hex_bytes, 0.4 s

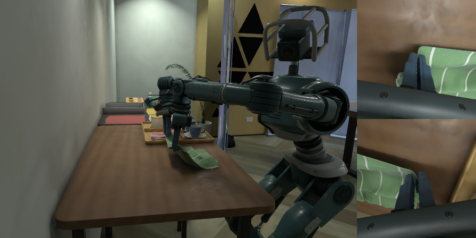R -41 301 1143, 5 97 -25, -51 24 83, 9. L -7 299 953, -13 99 0, 0 0 100, 2. Base. Camera 1185, 0 21 98, 100 -2 0

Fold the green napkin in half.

94C8D6940800800800F4D9487B998E800800800FFF800800800
